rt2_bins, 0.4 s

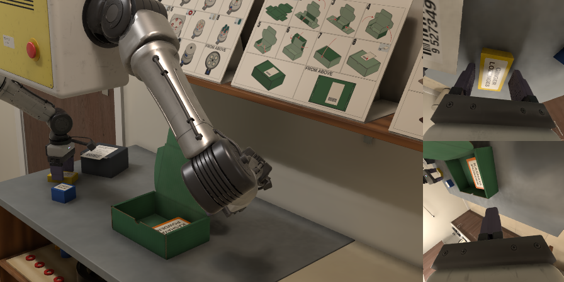R 240 -253 176, -1 64 -77, 1 -77 -64, 0. L 270 495 30, 0 0 -100, -83 -56 0, 66. Base. Camera -735 -1294 855, 64 69 -34, 74 -68 1

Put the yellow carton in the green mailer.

0 128 128 128 128 128 128 254 128 128 126 128 128 128 198 128 128 128
